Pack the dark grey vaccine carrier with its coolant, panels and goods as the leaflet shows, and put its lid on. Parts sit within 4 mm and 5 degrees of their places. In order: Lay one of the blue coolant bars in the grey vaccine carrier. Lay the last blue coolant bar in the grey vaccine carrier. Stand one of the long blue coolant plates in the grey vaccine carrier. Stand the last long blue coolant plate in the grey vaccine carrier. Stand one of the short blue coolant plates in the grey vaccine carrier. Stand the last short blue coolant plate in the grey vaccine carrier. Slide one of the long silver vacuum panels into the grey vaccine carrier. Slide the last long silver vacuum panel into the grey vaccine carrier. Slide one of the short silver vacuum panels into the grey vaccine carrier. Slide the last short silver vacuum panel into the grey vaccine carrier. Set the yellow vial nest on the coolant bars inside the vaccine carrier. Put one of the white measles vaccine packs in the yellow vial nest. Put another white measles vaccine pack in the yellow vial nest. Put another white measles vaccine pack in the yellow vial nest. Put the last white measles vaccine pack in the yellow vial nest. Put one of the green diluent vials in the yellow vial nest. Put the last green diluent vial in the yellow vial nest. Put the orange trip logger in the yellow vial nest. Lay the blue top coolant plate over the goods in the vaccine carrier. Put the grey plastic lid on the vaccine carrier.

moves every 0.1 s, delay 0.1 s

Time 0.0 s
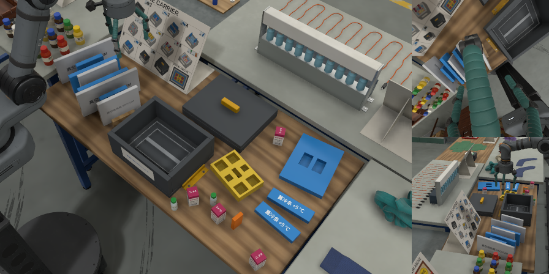C554 R433746529500600500576500435128e393664486

hold
B500498499
B500492498
B500484496
B500476493
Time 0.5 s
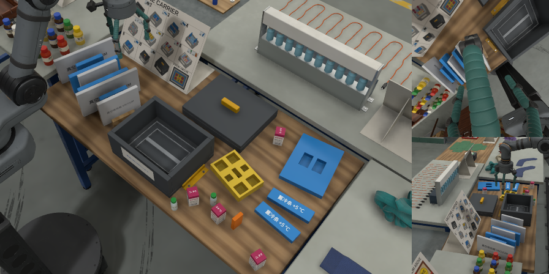C554 R435746526501600500576500434128e396664484

B500468491
B501460489
B501454488
B501448486
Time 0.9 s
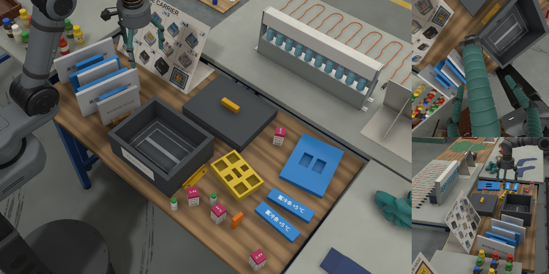C554 R451746512500600500573500432128e410664471

B502443484
B503438483
B505434482
B506431481
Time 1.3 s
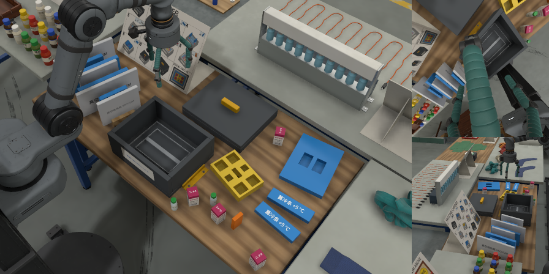C554 R476746490500600500570500429128e433664451

B506430480
B507429480
B508429480
B510429481
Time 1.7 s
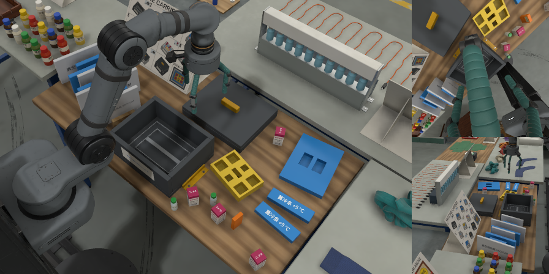C554 R505746463500600500566500424128e460664426

B511431481
B511434482
B511438482
B511442484
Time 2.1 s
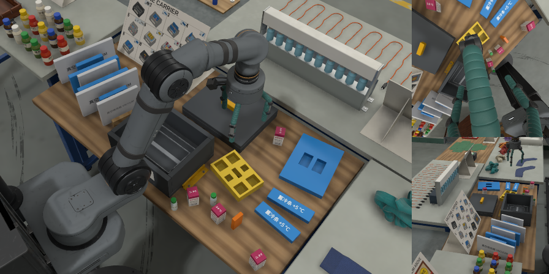C554 R533746437500600500561500421128e485664403

B511448485
B510454487
B509460488
B508467491
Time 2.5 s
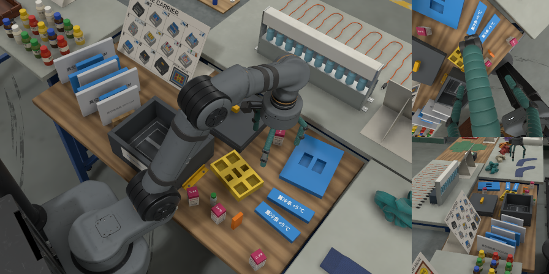C554 R552746418500600501558500419128e503664387

B506474493
B505482495
B503490497
hold
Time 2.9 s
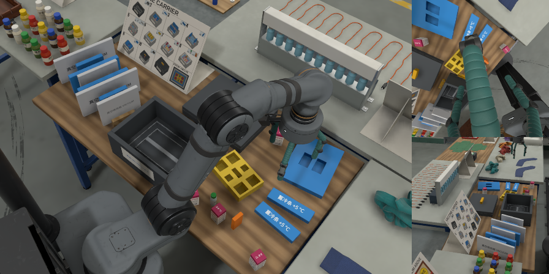C554 R560746411500600501557500418128e510664380

hold
hold
hold
hold
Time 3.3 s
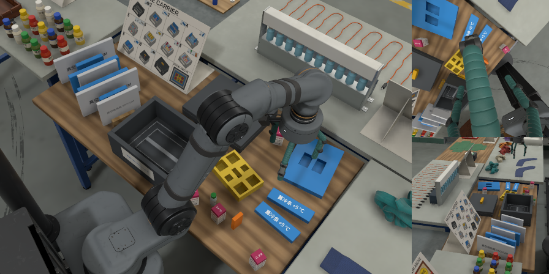C554 R559746411500600500557500418128e510664380

hold
hold
hold
hold
R501508499500501500500
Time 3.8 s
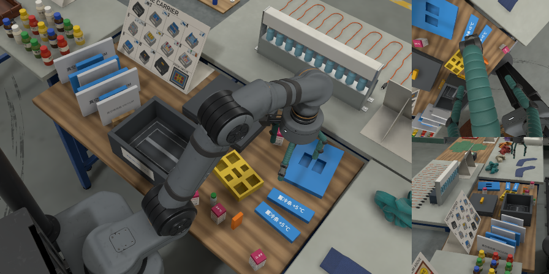C554 R560746411500600500557500418128e510664380

R501517499500502500500
R502530498500504500500
R503541497500505500487
R504549496500506500500
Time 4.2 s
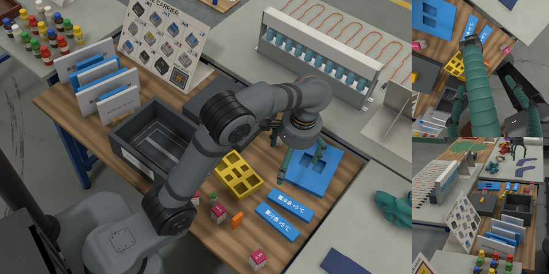C554 R560756410500600500553500415128e513665381

R505553496500507500478
R504554495500507499500
R504554495501507499481
R504553496501507499500
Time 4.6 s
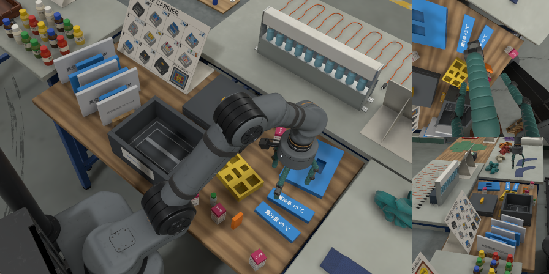C554 R562779408500600500544500410104e521672385

R505553496500507499483
R504554496500507499500
R504554496500506500486
R504552496501506500500
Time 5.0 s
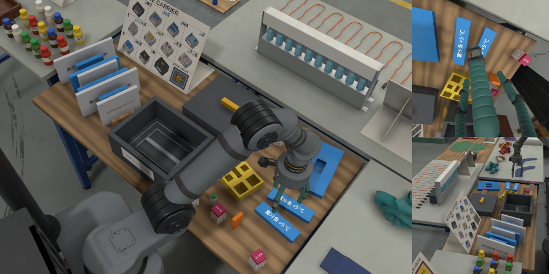C554 R564802406499600500535500406082e532685389

R505547496501506499500
R504537497500505499500
R502525499500503499500
R501512499
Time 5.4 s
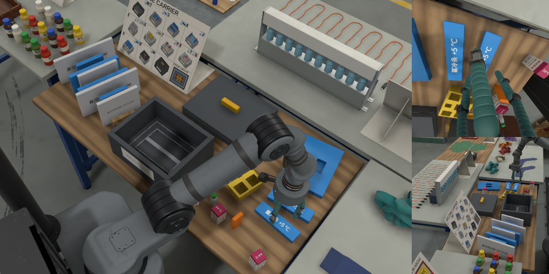C554 R565820405499600500527500404077e538697391

R501503499501501499500
hold
R500500500
R500501501
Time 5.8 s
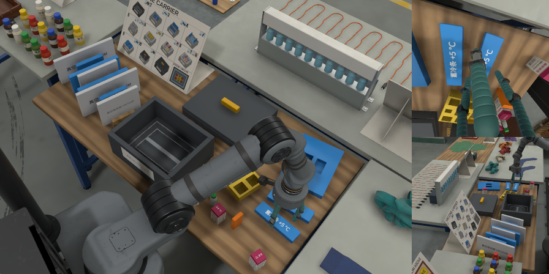C554 R565822405500600500526500403077e539698391

R500507501
R500513501
R499516500
R500514500
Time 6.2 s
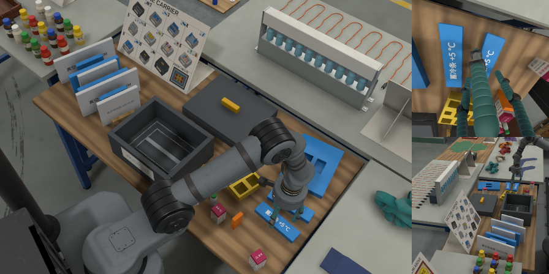C554 R565826405500600500526500403077e540701392

R500508500
hold
R500500500
R500500500500500500483
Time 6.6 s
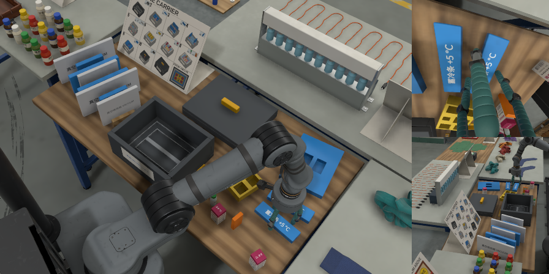C554 R565829405500600500526500403077e541703392

hold
hold
hold
hold
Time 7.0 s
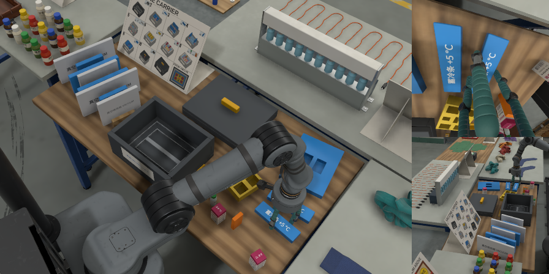C554 R565829405500600500526500403066e541703392

hold
R500500500500500500492
hold
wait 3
R500490500
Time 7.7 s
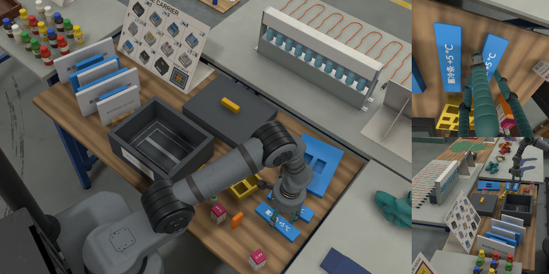C554 R565829405500600500526500403065e541703392

R500478501
R497464502
R493455504
R488451509
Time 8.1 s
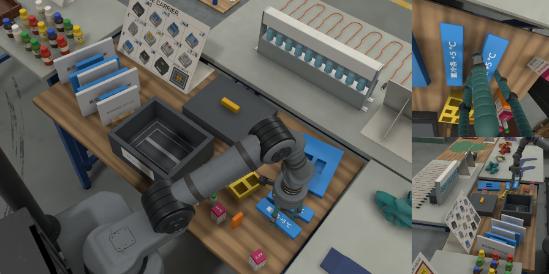C554 R565818406500600501526501403065e536692391

R482453514
R474460520
R468467525499499500500
R463477529
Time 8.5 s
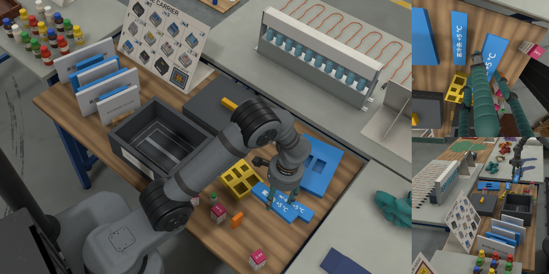C554 R556799412501600501526501403065e522678394

R459485532500499501500
R458493533500499501500
R458497533500499501500
R458499533
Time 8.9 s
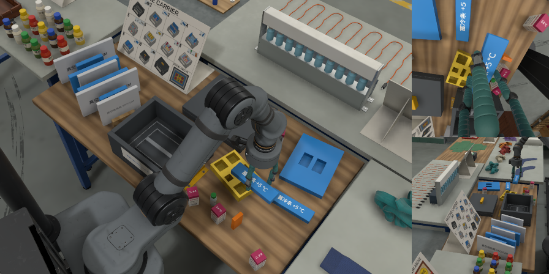C554 R539794426500600500528500404065e509674403

R458500534500499500500
R458500534500498500500
R457500533
R458499533
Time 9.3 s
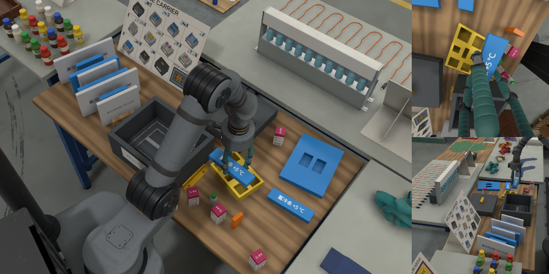C554 R520794441500600500530500405065e497673413

R458499533
R458499533501499500500
R458500533501498500500
R458500533
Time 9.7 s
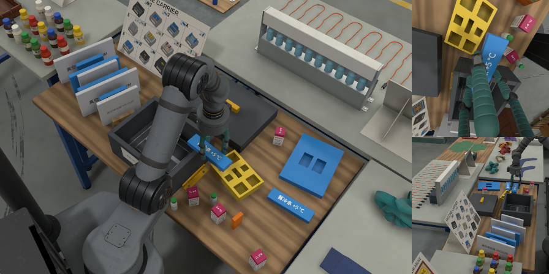C554 R502793455501600500530500405065e484675422

R458500533500499501500
R458499533500499501500
R458499533
R460499532501499500500
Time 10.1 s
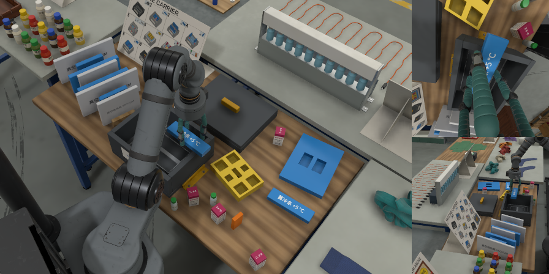C554 R484793469500600500532500405065e472679430

R464500529
R473500521500499500500
R482500514
R492499507
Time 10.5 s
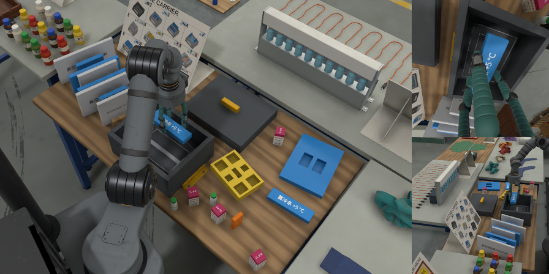C554 R470794480500600500533499406065e464683435

hold
hold
hold
R500508499
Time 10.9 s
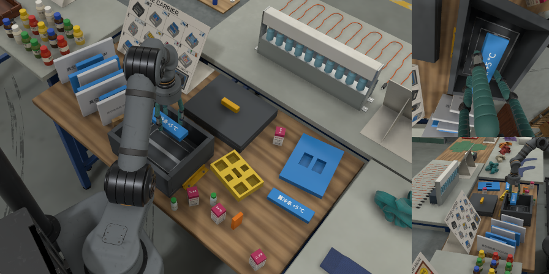C554 R469793481500600500533500406065e463683435

R499517499
R499526500501500500500
R499532500
R500537499
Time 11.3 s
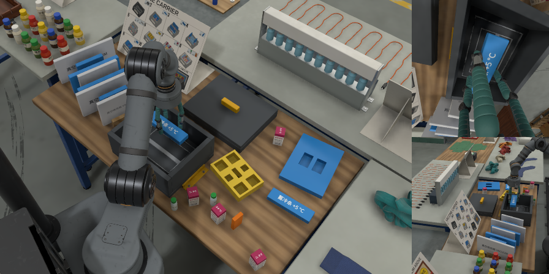C554 R469802481500600501533501406065e464688439

R500539500
R500535500
R500528500
R500519500
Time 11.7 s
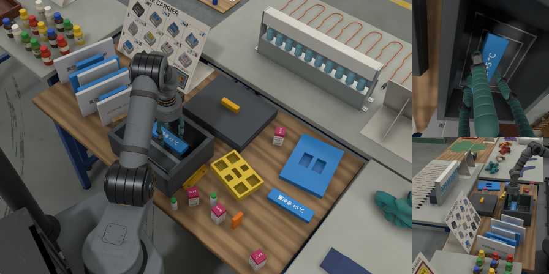C554 R469818481500600500533500406065e464699445

R500512500
R500508500500500500504
R500507500
hold
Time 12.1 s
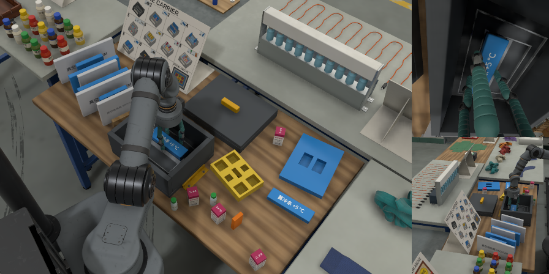C554 R469824481500600501533501406065e465702446

hold
hold
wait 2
R500501500500500500510
R500501500500500500504
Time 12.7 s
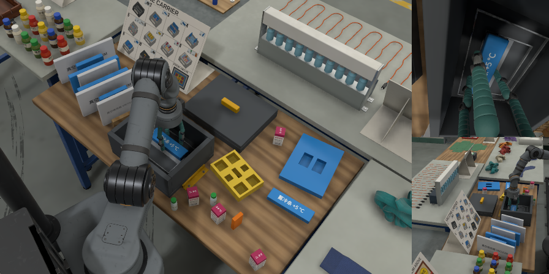C554 R469824481500600500533500406065e465703446

R500497500
R500488500
R501477499
R502467499
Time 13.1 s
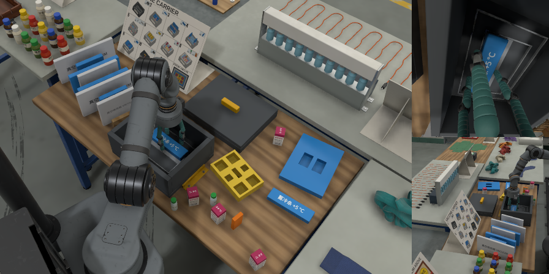C554 R469821481500600501533501406070e465699445

R507460496
R514455492
R525457486
R536466480500499500500
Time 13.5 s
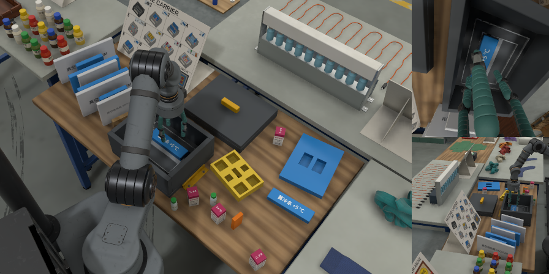C554 R473803479500600501533501406070e468685436

R544479476499498500500
R548490474
R550496474499499500500
R550499473
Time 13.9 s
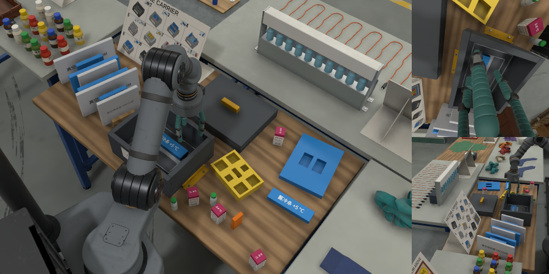C554 R492795468500600501535501406070e481679427

R549500472500499500503
R549500473
R550500474499499500500
R549501473499499500500
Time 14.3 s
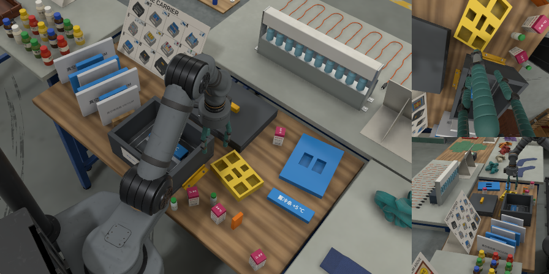C554 R513795457500600501536501407073e495678420

R549501473500498500500
R549500473
R549500473500499499500
R550500473500499499503
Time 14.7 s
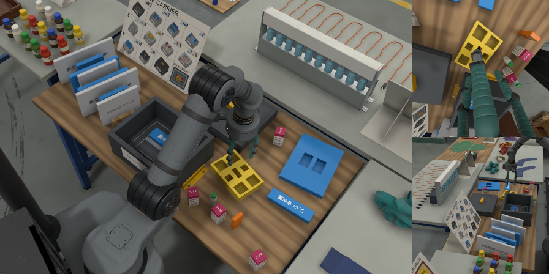C554 R534795445499600501539501408073e509680411

R550500474
R550500473500499500500
R549503473
R548508474500499499500
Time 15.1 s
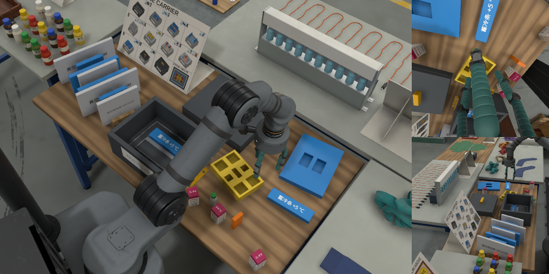C554 R556795433499600501540501408076e523685402

R544518476500499499500
R540529479
R531539484500499499500
R521546489
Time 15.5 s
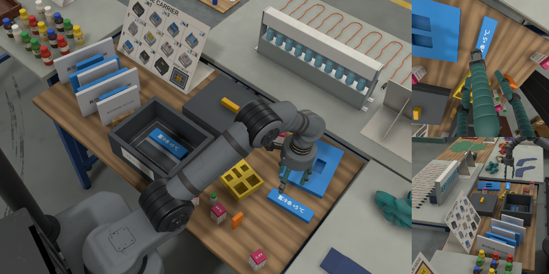C554 R574804423499600500541501409076e535698397

R511544495
R504536498500500499500
R501522500
R500509501
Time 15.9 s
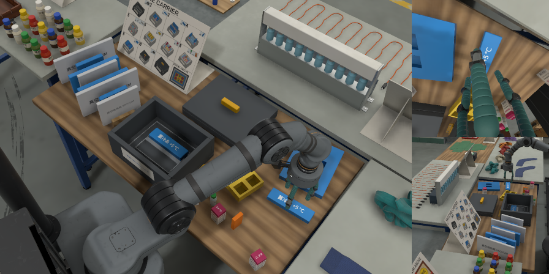C554 R578821421500600500542500409076e540710398

hold
hold
R500500500
R500504500
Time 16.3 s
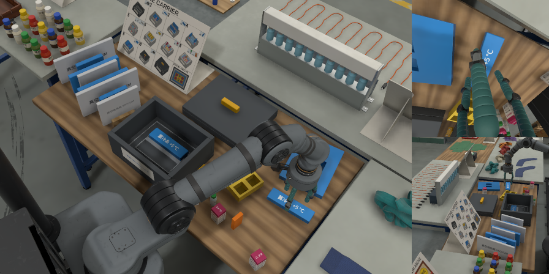C554 R578822421500600500542500409076e540710398

R500510500
R500514500
R500515500
R500511500
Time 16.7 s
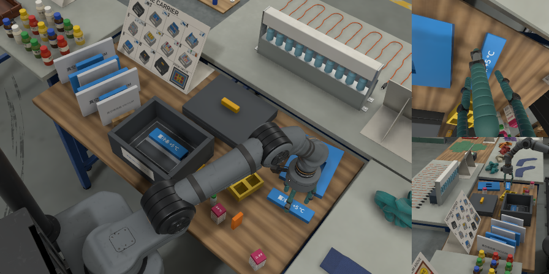C554 R578827421500600500542500409076e541714398

R500506500
hold
R500500500
R500500500500500500484
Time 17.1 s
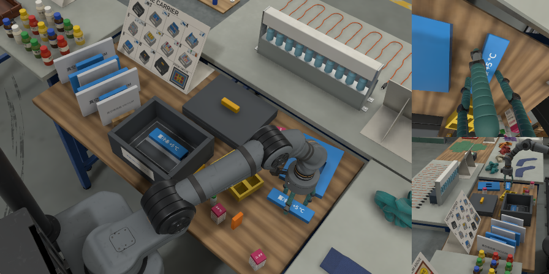C554 R578829421500600500542500409076e541715398

hold
hold
hold
hold
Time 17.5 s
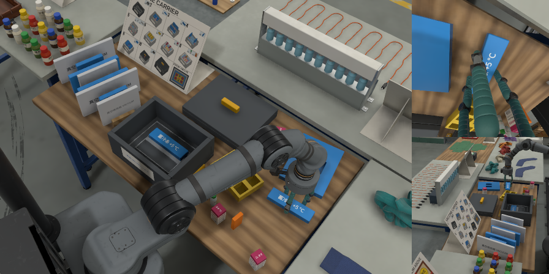C554 R578829421500600500542500409066e541715398

hold
R500500500500500500492
hold
hold
hold
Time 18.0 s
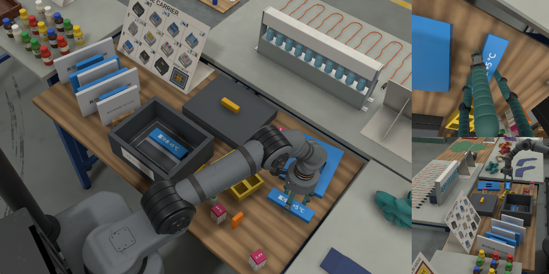C554 R578829421500600500542500409065e541715398

hold
R500489500
R499477500
R497462502
R492452503
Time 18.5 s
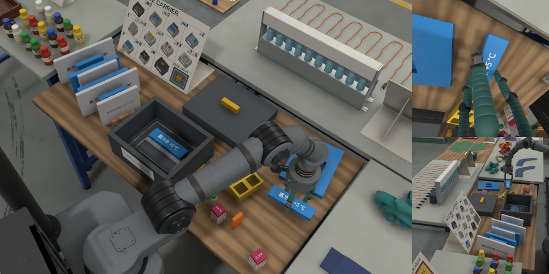C554 R578820421501600501542500409065e539708398

R484448506
R476451509
R466460514
R458468517499501501500
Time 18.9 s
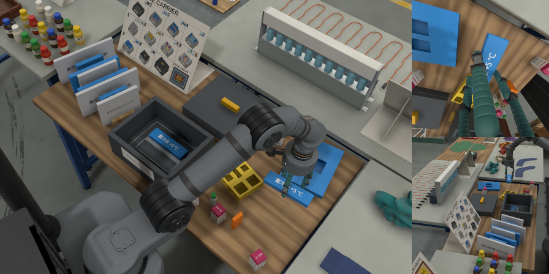C554 R568800425501600501542500409065e530689398

R452478519499502501500
R449486520500502501500
R447494521
R447498521500501501500
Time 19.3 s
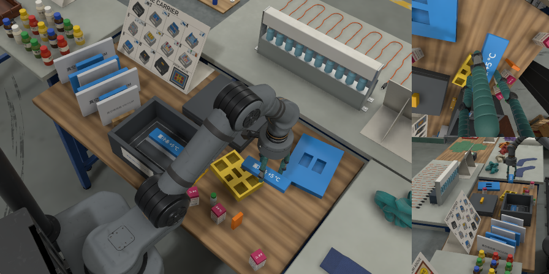C554 R547793433501600501540501408065e515679404

R447500521
R447500521499501500500
R448499520499501500500
R448499520500501501500
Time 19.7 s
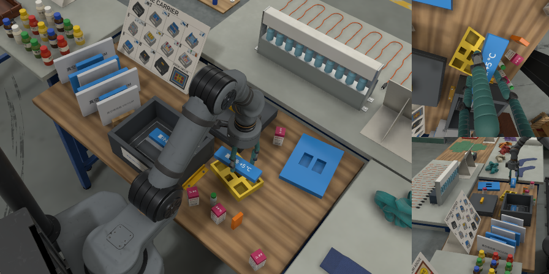C554 R525793442501600500538500408065e501675412

R448499521500501501500
R448500520500501501500
R448500520500501500500
R448499521500501500500
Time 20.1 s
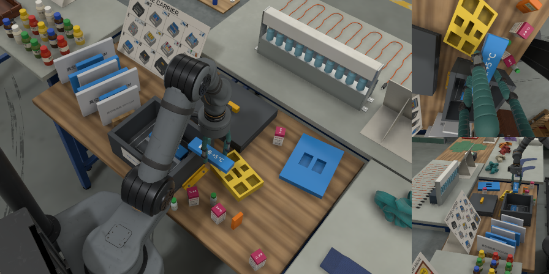C554 R502794451500600500536500407065e486673418

R447499521500501501500
R448500521500501501500
R448500520500501500500
R449499520500501500500
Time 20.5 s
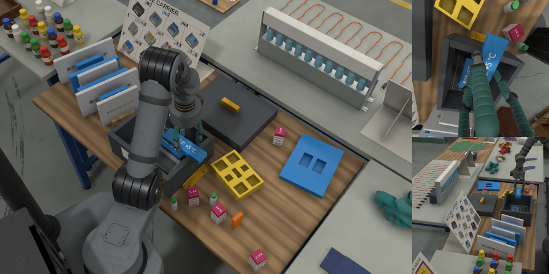C554 R480794460500600500535500406065e471673425

R451499519
R455499518501501501500
R466500513
R478500508
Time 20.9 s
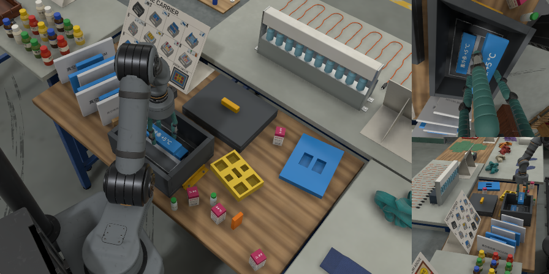C554 R461793467500600500533500406065e458675429

R489499504
R497499502
hold
hold
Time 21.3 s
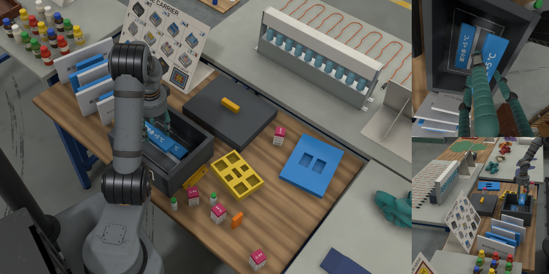C554 R458793469500600501534501406065e457675430

R500508499
R501517500
R501526500
R501532501
